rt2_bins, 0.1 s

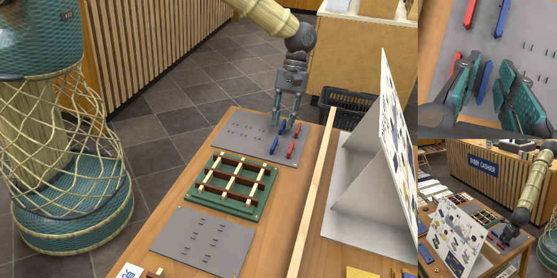R 963 -69 36, 0 -38 -93, -100 2 -1, 28. Camera 1062 -937 575, -28 76 -58, 93 36 2

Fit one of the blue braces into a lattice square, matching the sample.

0 128 128 128 128 128 128 254
